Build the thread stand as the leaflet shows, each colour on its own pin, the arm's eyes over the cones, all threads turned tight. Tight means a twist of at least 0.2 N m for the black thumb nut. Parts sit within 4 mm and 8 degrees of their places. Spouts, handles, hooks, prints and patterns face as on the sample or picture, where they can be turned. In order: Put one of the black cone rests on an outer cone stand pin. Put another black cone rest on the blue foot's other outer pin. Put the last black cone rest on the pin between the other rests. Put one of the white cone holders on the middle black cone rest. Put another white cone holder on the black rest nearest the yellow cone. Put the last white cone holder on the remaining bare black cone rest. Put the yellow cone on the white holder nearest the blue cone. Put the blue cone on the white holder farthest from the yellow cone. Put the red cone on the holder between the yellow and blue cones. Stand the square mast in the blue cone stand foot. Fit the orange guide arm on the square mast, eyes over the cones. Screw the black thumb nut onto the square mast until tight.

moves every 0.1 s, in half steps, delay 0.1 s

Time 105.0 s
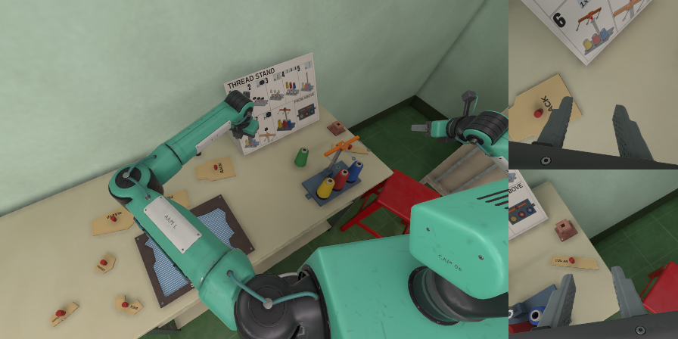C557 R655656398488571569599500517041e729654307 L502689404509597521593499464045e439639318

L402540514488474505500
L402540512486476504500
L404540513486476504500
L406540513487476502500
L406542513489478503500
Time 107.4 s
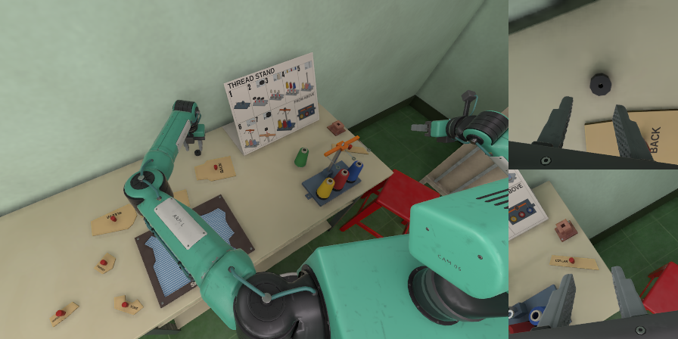C557 R655656398488571569599500517041e729654307 L451718414500600500600500504045e444649321

L507546512
L502540507
L500528500
L499512498
hold
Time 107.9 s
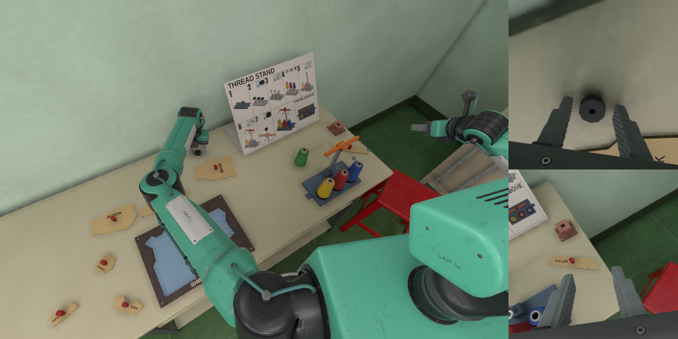C557 R655656398488571569599500517041e729654307 L453729417500600500600500504045e450654325

L501498498
hold
L501498498500500500460
L501498498500500500460
L501498498500500500460
hold
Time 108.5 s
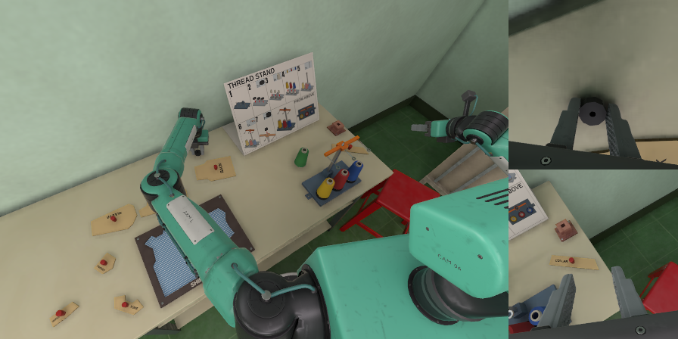C557 R655656398488571569599500517041e729654307 L453730417500600500600500504026e450654325

L499494498
L499482498
L503466497
L522446490500496500500
L541434481500490500500
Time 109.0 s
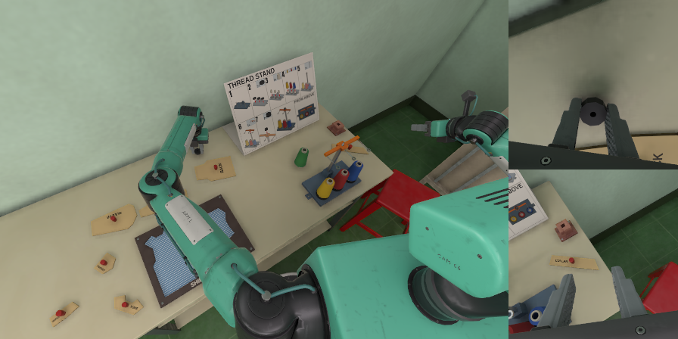C557 R655656398488571569599500517041e729654307 L453726417500600500600500504026e449652325

L558436474500482500500
L572440470500476500500e481472486
L579448467500472500500
L579452467500470500500
L579456467498468499500
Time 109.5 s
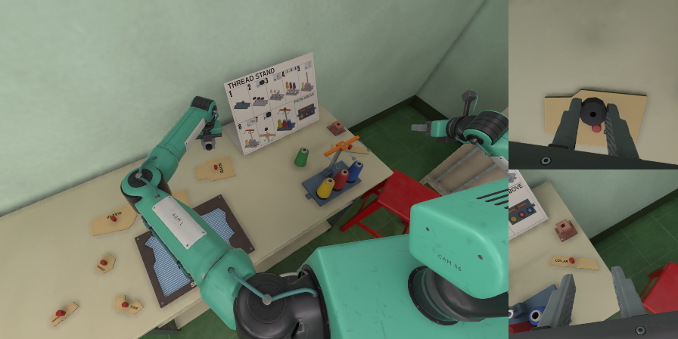C557 R655656398488571569599500517041e729653307 L470710410499600501597500522026e442645320

L579454467499468498500
L581456466501468498500
L581458468500468500500
L580458470500470500500
L583458475500470500500
